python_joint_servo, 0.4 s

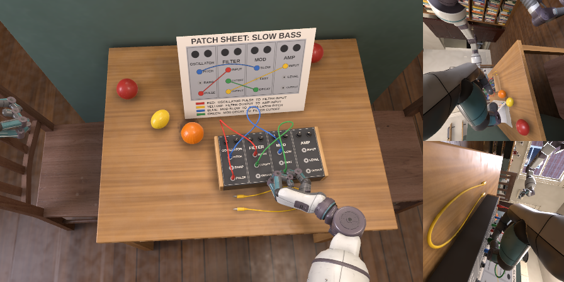R joints 22 70 5 83 145 -64 -163, 671 -593 87, 88 27 -40, -28 96 4, 0, tips 25 43 133, 28 67 136, 9 56 78. L joints 102 68 -68 118 126 -51 -113, 647 152 250, 58 -50 -64, 65 76 0, 12, tips 24 -35 133, 26 -81 135, 9 -55 93. Torso joints 370. Base. Camera 332 -433 1154, 34 7 -94, 19 -98 0
right.servo_j([0.386, 1.220, 0.094, 1.440, 2.534, -1.122, -2.852])
right.gripper.move(0.000)
right.move_thumb(0.025, 0.043, 0.133)
right.move_index(0.028, 0.067, 0.136)
right.move_middle(0.009, 0.056, 0.078)
left.servo_j([1.780, 1.194, -1.191, 2.062, 2.208, -0.893, -1.972])
left.gripper.move(0.012)
left.move_thumb(0.024, -0.035, 0.133)
left.move_index(0.026, -0.081, 0.135)
left.move_middle(0.009, -0.055, 0.093)
torso.move(0.370)
base.move(0.000, 0.000, 0.000)

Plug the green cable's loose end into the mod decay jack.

right.servo_j([0.431, 1.171, 0.091, 1.410, 2.461, -1.164, -2.808])
right.move_thumb(0.029, 0.063, 0.122)
right.move_index(0.032, 0.046, 0.121)
left.servo_j([1.783, 1.189, -1.191, 2.060, 2.204, -0.895, -1.967])
